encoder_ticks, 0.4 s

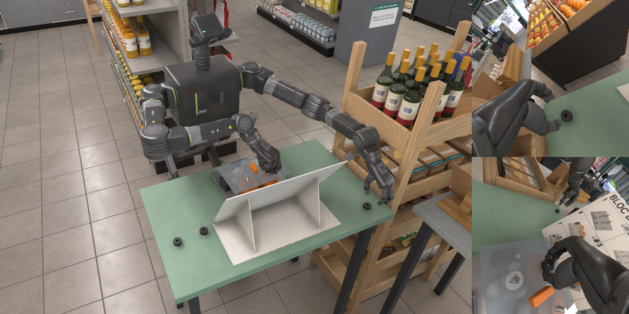R joints 98 19 -91 107 65 -65 52, 448 71 99, -1 0 -100, 74 67 -1, 21, tips 15 30 123, 23 66 125, 6 65 125, -10 42 57, -22 41 51. L joints 81 29 -56 42 52 -63 15, 728 351 67, 0 0 -100, -99 -13 0, 45, tips 15 -17 124, 23 -76 126, 6 -77 126, -10 -40 66, -22 -39 60. Torso joints 259. Base. Camera 1319 -508 992, -70 35 -63, 46 89 -1
3160,2268,1017,3264,2793,1312,2642,21,15,30,123,23,66,125,6,65,125,-10,42,57,-22,41,51,2974,2381,1412,2522,2641,1327,2224,45,15,-17,124,23,-76,126,6,-77,126,-10,-40,66,-22,-39,60,259,0,0,2048

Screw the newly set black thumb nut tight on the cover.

3190,2097,998,3205,2736,939,3245,6,18,44,120,22,58,123,5,56,121,-11,42,56,-21,41,51,2976,2382,1413,2525,2641,1324,2225,44,15,-17,124,23,-76,126,6,-77,126,-10,-40,66,-21,-39,59,258,0,0,2048
